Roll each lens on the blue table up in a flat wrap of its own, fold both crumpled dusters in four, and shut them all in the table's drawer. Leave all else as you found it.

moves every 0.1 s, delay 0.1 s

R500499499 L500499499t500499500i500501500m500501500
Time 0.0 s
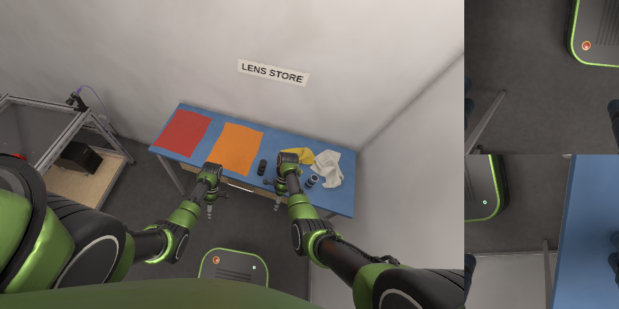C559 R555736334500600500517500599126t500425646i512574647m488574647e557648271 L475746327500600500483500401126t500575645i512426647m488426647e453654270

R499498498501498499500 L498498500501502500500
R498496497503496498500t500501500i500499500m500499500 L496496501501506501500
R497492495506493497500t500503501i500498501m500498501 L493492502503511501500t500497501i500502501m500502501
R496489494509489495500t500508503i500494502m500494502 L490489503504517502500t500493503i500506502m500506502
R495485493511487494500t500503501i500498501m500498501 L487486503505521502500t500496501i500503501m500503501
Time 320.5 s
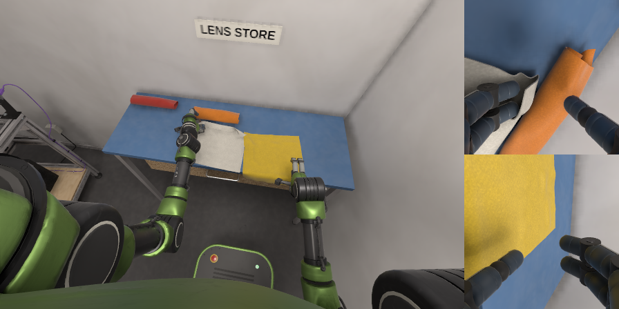C559 R561677342513548586499413549036t500473646i512526647m488526647e557653218 L459687414513567573470432567043t500531646i512470646m488470647e449653275

R439503501494490504500t500497500i500502500m500502500
R437504502494490504500t500498500
R437505504494490504500t500498500i500502500m500502500
R437506506494490503500
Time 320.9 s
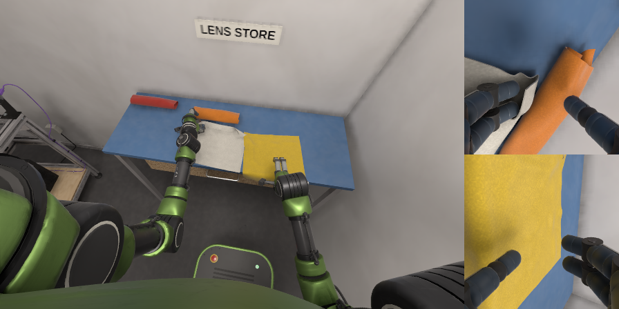C559 R543677342503554584498416554040t500471646i512528647m488528647e559654223 L459687414513567573470432567043t500531646i512470646m488470647e449653275

R438506508494491503500t500499500i500502500m500502500
R438507510494492501500
R438508510494492501500t500499500
R438510511494492500500t500499500
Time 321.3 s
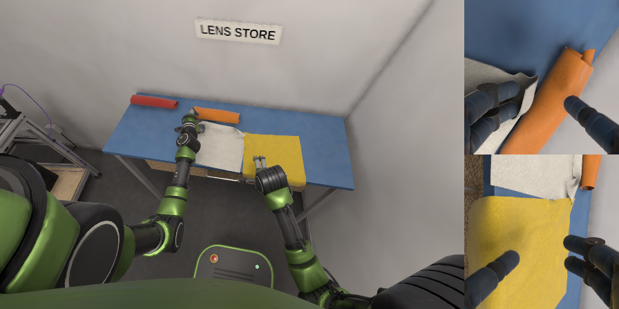C559 R524680344494559581495419558043t500469646i512530647m488530647e558655232 L459687414513567573470432567043t500531646i512470646m488470647e449653275

R438512511494493500500t500498500i500501500m500501500 Li500496501
R439515511493493499500
R442519511493493499500t500498500i500502500m500502500
R447527511493492499500
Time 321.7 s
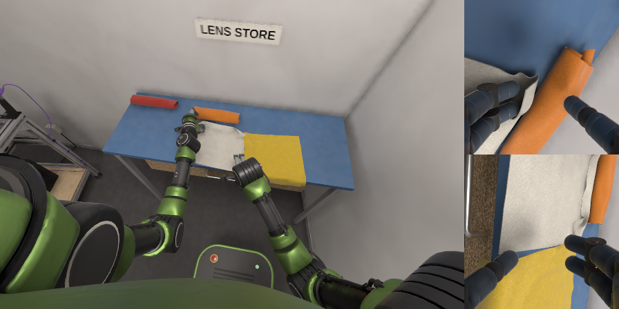C559 R505683348488564576490423563045t500468646i512531647m488531647e551655244 L459687414513567573470432567043t500531646i512470646m488470647e449653275

R455533510494492500500
R468534508
R481530506
R491520503
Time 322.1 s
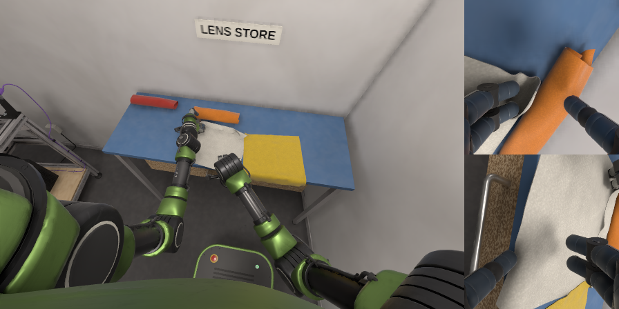C559 R490693351484569571484427567048t500467646i512532647m488532647e545653253 L459687413513567573470432567043t500531646i512470647m488470647e449653275

hold
hold
hold
hold
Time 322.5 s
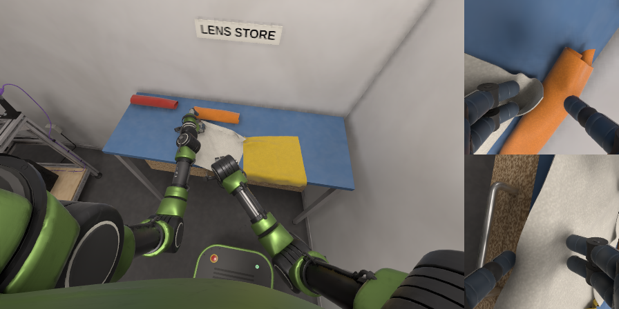C559 R487698352483569570484428567048t500466646i512532647m488532647e543652254 L459687413513567573470432567043t500531646i512470647m488470647e449653275

R501501499
R501503498
Li500495501
hold
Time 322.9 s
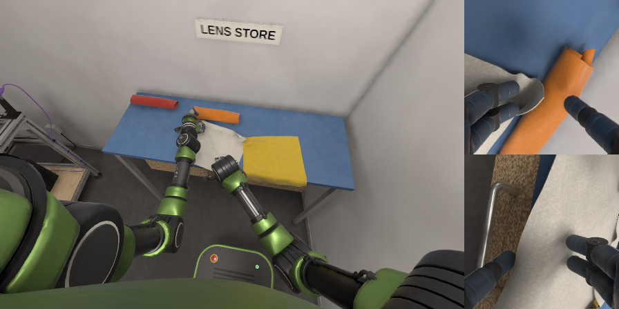C559 R487698352482569570484428567048t500466646i512532647m488532647e544653254 L459687413513567573470432567043t500531646i512470647m488470647e449653275

R500500499
hold
hold
hold
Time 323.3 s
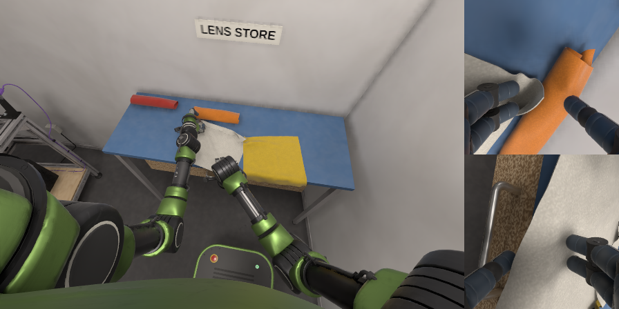C559 R487699352482569570484428567048t500466646i512532647m488532647e544653254 L459687413513567573470432567043t500531646i512470647m488470647e449653275

hold
hold
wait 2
L499498499499500501500
R500500499 L499497499497500501500
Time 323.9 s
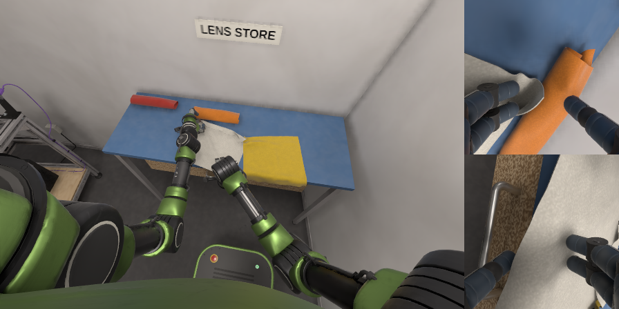C559 R487699352482569570484428567048t500466646i512532647m488532647e544653254 L459687413513567573470432567043t500531646i512470647m488470647e449653275

L500496499497500501500
L500497499
R500500499
hold
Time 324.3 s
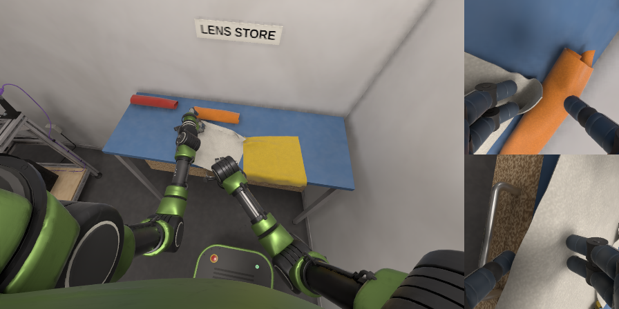C559 R487699352482569570484428567048t500466646i512532647m488532647e544653254 L459686413513569571471434569044t500531646i512468647m488470647e449653275

Li500499500
hold
Li500501500
hold
hold
L501498499i500502500
hold
hold
L501499499
Li500501499
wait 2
R502500498500499500500 L500499497
R504500497500498500500 L500499495499500500500
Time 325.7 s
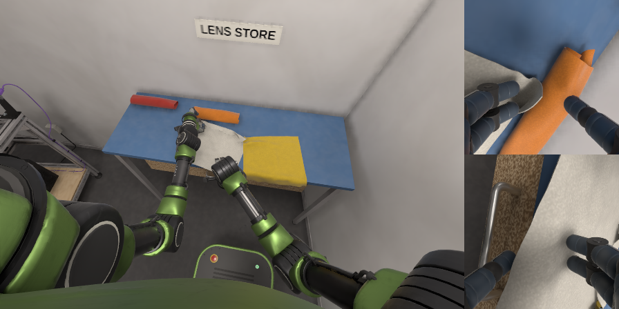C559 R487699352482569570484428567048t500466646i512532647m488532647e544653254 L459686413513569571471434569043t500531646i512470646m488470647e449653275

R506499495500496500500 L499499493
R508499494500495500500 L499499491
R510499493500494500500 L499499490498500501500
R510500493500493500500 L499499489
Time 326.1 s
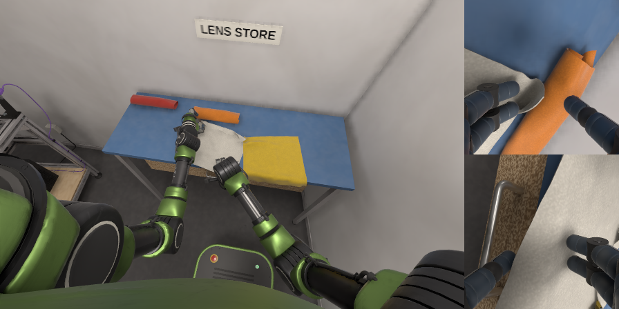C559 R488699351480569569482428567049t500466646i512532647m488532647e545653253 L459686412513570571471435570043t500531646i512470646m488470647e449653274

R510499493500493500500 L499499488
R510500493500493500500 L499500488498500500500
R508499493 L499500491
R507499495500496500500 L499499493
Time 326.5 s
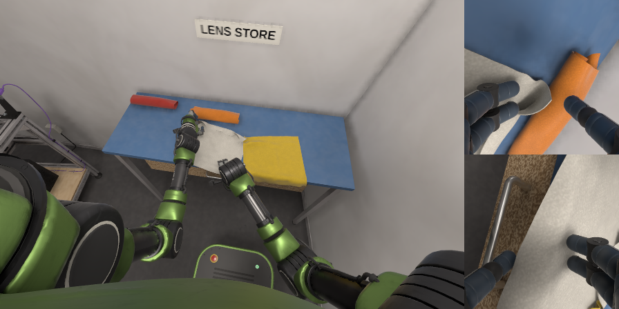C559 R492699349474569567476428565049t500466646i512532647m488532647e548654249 L458686408512571569471436571043t500531646i512470646m488470647e449654271

hold
hold
hold
hold
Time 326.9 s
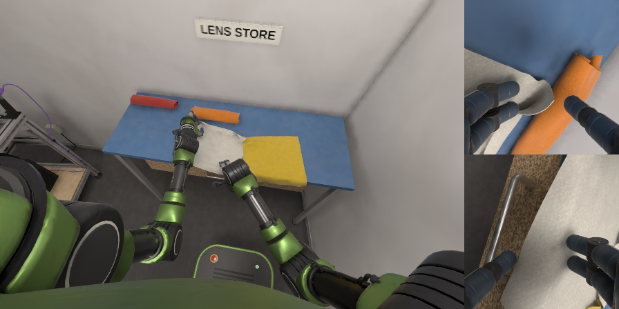C559 R493699348473569567475428565049t500466646i512532647m488532647e548654249 L458687407512572569471437572043t500531646i512470646m488470647e449654270

hold
R502494494 L500499502502501501500
R504488487501501500500t500501500i500499500m500499500 L500499505505502501500
R509484474503503500500 L501499509506502501500
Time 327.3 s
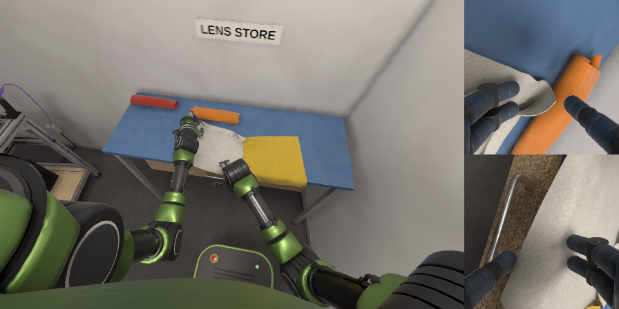C559 R493698347473569567474428565049t500466646i512532647m488532647e549654248 L458687407512571569471436571043t500531646i512470646m488470647e449654270

R513484464505506501500t500502500i500498500 L502500511505502501500
R519487456506508502500t500501500i500499500 L502500512504502501500
R524490454507508503500t500502500i500498500m500499500 L502500512504502501500
R532493459508508503500t500501500i500500499 L502499511504502501500
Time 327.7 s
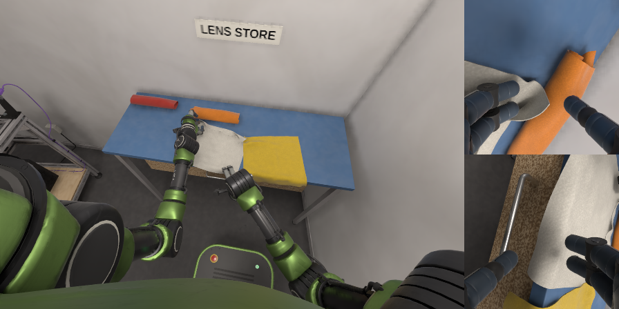C559 R498693335477565572480424562046t500468646i512531647m488532647e556655236 L458687412513567573474431568043t500531646i512470646m488470647e449653273

R540496467509507503500i500499500m500498500 L502500510503501501500
R546498475510507502500 L502499509502501501500
R550500480510506502500t500501500i500499500 L502499508
R551500483510505502500 L502499507501501501500
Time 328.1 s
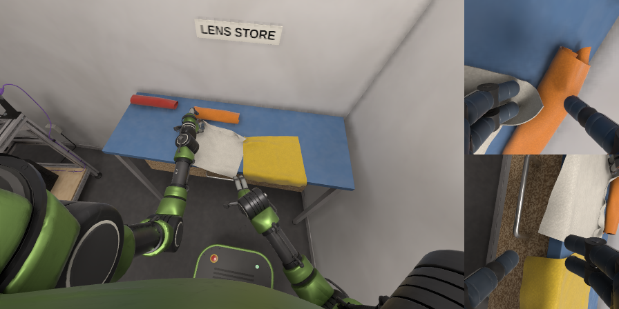C559 R509692327480559579486419557044t500469646i512530647m488530647e564654224 L458687415513566574475430567043t500531646i512470646m488470647e449653275

R552500484509504502500m500499500 L502499506
R552500485509504502500 L501499505
R553500486509504501500t500502500i500499500m500499500 L501499505501500500500
R553500487509504501500t500501500 L501499504501500500500
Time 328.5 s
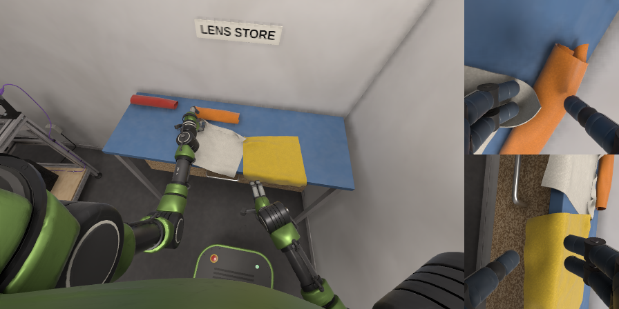C559 R525693323483550585490414549043t500470646i512530647m488529647e570650209 L459687417514565575476429566043t500531646i512471646m488470647e449652278

R553500488509504501500t500501500m500499500 L501499503
R553500488508504501500i500499500
R551500488508504501500 L500499501501500500500
R543500490506503501500
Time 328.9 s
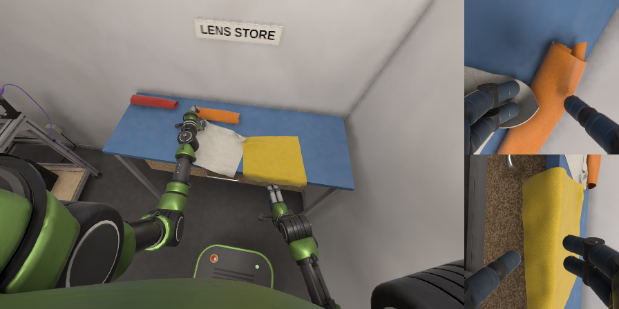C559 R541693320485543589493410542041t500471646i512529647m488529647e566645194 L459687418513565575476429566043t500531646i512471646m488470647e449652279

R533500492505503501500
R520500495
hold
hold
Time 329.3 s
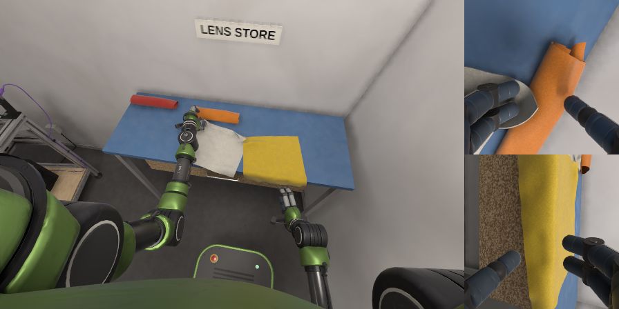C559 R552693318487538592495407538040t500471646i512528647m488529647e554642188 L459687418514564575476428565043t500531646i512471646m488470647e449652279

hold
hold
Li500499501
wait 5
L503499499500501501500i500498500
L506499499
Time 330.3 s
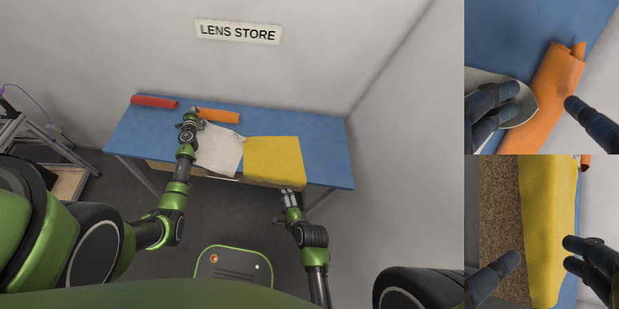C559 R552693318487538592495407537040t500471646i512528647m488529647e553642188 L459687418514564575476428565043t500531646i512471647m488470647e449652279

L510499499
L513499498501501501500
L515499498i500498500
L517499497501501501500
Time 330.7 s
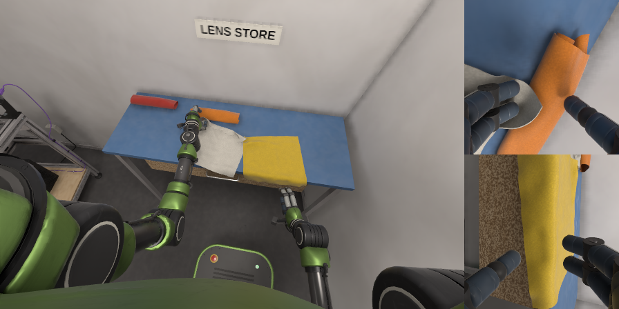C559 R552693318487538592495407537040t500471646i512528647m488529647e553642188 L462687418514564575478428566043t500531646i512470647m488470647e450652280

L517499497500501501500
L517499497500501502500
L517499497
L517499496501501502500i500497500
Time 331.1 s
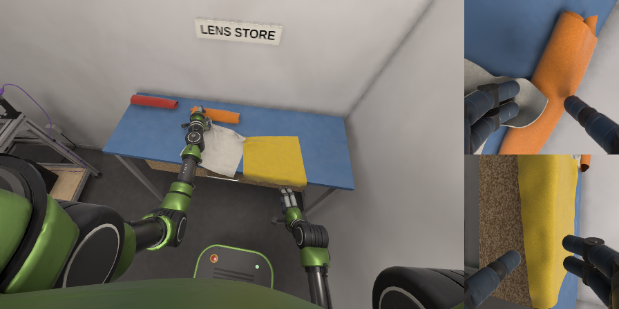C559 R552693318487538592495407537040t500471646i512528647m488529647e553642188 L467687418513564575480427566043t500531646i512470647m488470647e451652279

L517499496
L517499495501502501500
L517499495500502501500
L516500495500502501500
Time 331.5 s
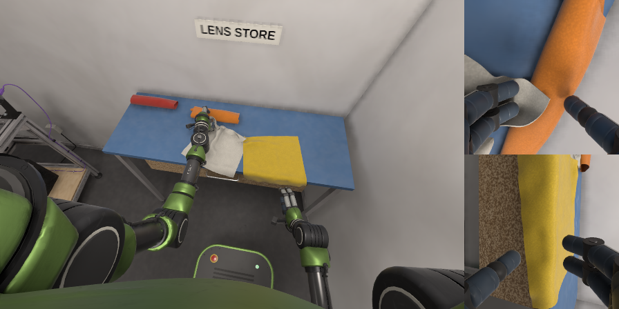C559 R552693318487538592495407537040t500471646i512528647m488529647e553642188 L472687417513564576482427565043t500531646i512470646m488470647e452652279

L517500495500501502500
L516500495501501502500
L517499494
L516499494501502501500i500498501
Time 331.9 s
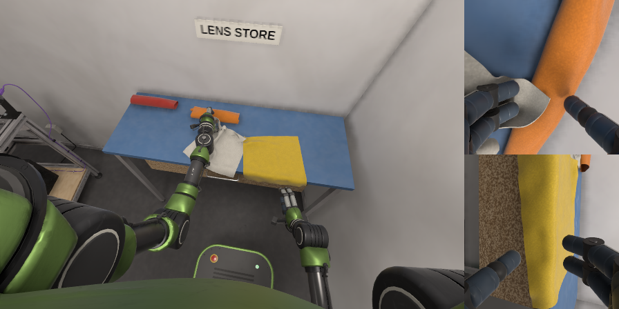C559 R552693318487538592495407537040t500471646i512528647m488529647e553642188 L478687416513564576484426566043t500531646i512470646m488470647e453652279

L516499494
L516499494500502501500
L514499495500501501500
L510499495
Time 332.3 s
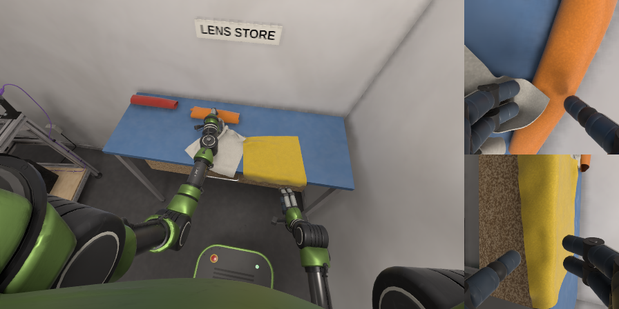C559 R552693318487538592495407537040t500471646i512528647m488529647e553642188 L483687414514564575486426566043t500531646i512471647m488470647e454652278

L506499497
hold
Li500497500
hold
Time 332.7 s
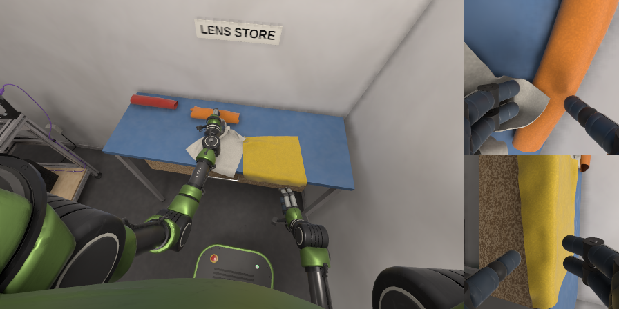C559 R552693318487538592495407537040t500471646i512528647m488529647e553642188 L485687413513564575487426566043t500531646i512470647m488470647e454652278

hold
L497499499
L493499500
L488499500500499499500
L484499501
R499500500 L482499500500498498500
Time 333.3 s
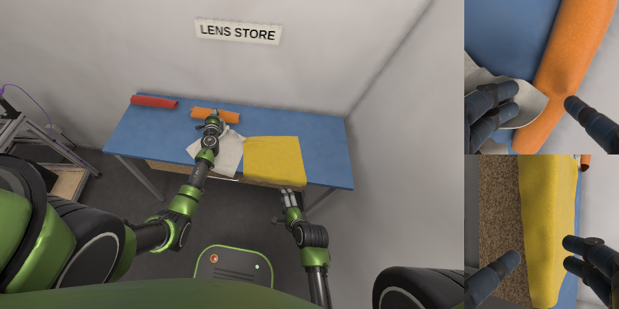C559 R552693318487538592495407537040t500471646i512528647m488529647e553642188 L483687413513564575486426566043t500531646i512470647m488470647e454652278

L481500500
L481500499500498498500
L481500499
R500499499 L480499498500498498500
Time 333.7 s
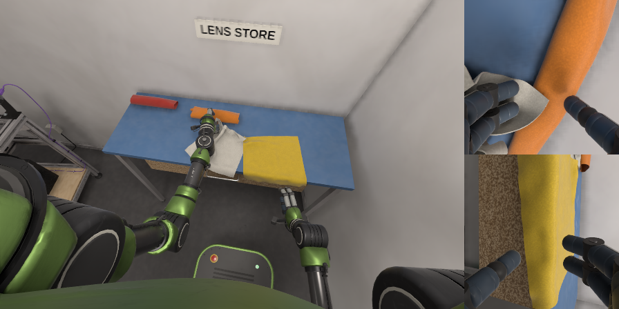C559 R552693318487538592495407537040t500471646i512528647m488529647e553642188 L477687414513564575484426566043t500531646i512470646m488470647e453653277

L480499498
L480499498500498498500
L480499498500498498500
L480499497500498498500i500498501
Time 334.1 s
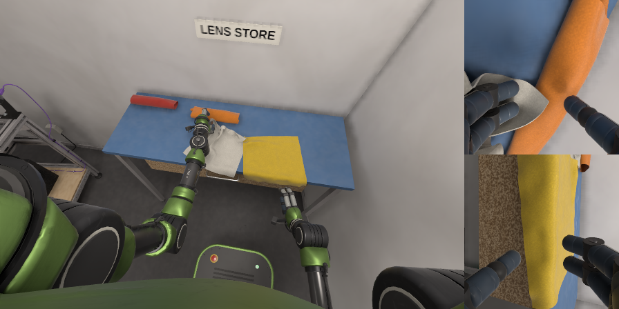C559 R552693318487538592495407537040t500471646i512528647m488529647e553642188 L471687413513564575481427566043t500531646i512470646m488470647e451653276

L480499496500498497500
L481499495500498497500
L481499495500498497500
L481499494500498498500
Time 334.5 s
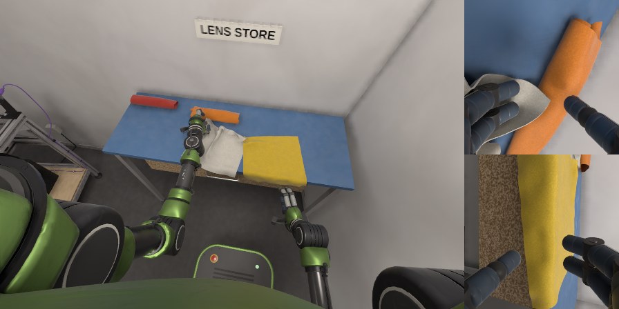C559 R552693318487538592495407537040t500471646i512528647m488529647e553642188 L465687412514564576478428565043t500531646i512470647m488470647e450653274

L482500493500498498500
L482500492500498498500
L483499492500498497500i500497500
L485499493499498498500
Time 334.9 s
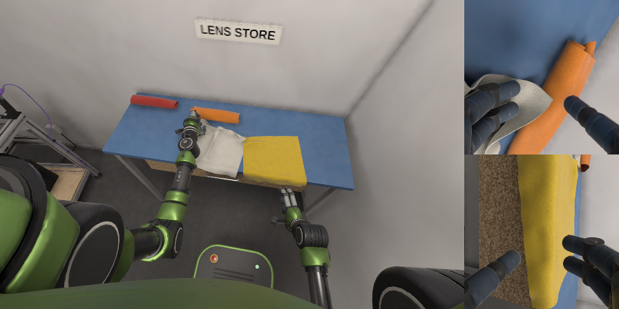C559 R552693318487538592495407537040t500471646i512528647m488529647e553642188 L460687411514564576474428565043t500531646i512471647m488470647e449654272

L488499495499498498500
hold
hold
L499499498
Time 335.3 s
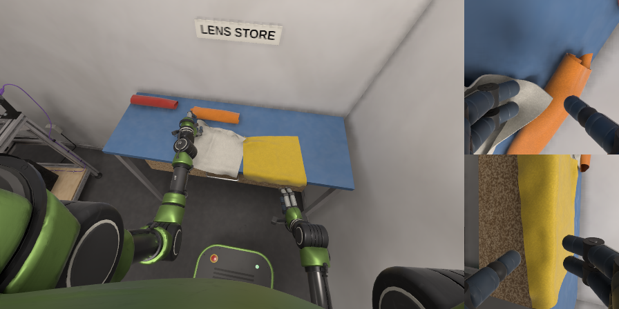C559 R552693318487538592495407537040t500471646i512528647m488529647e553642188 L456687409514564575472430565043t500531646i512470647m488470647e448654270

hold
hold
Li500496500
hold
